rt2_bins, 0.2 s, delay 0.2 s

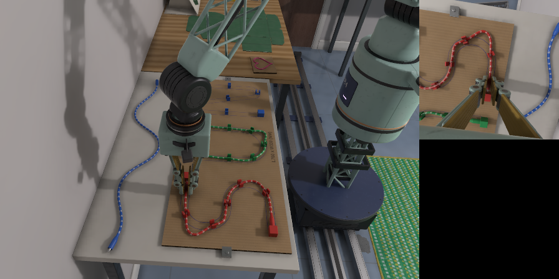R 738 543 27, 0 0 -100, 100 0 0, 11. Camera 677 1101 757, 0 -72 -70, -100 -4 4

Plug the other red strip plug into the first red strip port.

0 128 124 128 128 128 128 255
